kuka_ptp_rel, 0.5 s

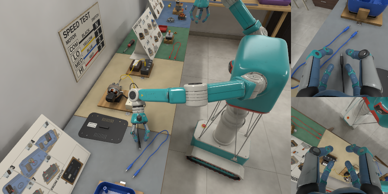R joints 135 32 -72 59 124 -115 -24, 416 -37 385, 0 0 -100, 0 100 0, 46, tips 0 -30 124, 30 0 123, 0 30 123, -30 0 123. L joints 96 73 -116 66 82 -96 -95, 454 654 52, -39 62 -68, 35 78 52, 47, tips 0 30 123, 30 0 124, 0 -30 123, -30 0 123. Torso joints 306. Base. Camera 215 1066 823, 32 -63 -71, -90 -44 -1

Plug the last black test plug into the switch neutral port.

R: PTP_REL {A1 0.03, A2 0.04, A3 0.02, A4 0.09, A5 0.03, A6 0.01, A7 0.07}
R: GRIP(46.5)
L: PTP_REL {A1 -4.39, A2 -2.98, A3 0.80, A4 -5.59, A5 0.95, A6 2.23, A7 -0.37}
L: GRIP(32.3)
L: SET_thumb({thumb_x 0.0, thumb_y -7.2, thumb_z -1.0})
L: SET_index({index_x -9.8, index_y 0.0, index_z -1.9})
L: SET_middle({middle_x 0.0, middle_y 8.4, middle_z -1.9})
L: SET_ring({ring_x 8.9, ring_y 0.0, ring_z -1.9})
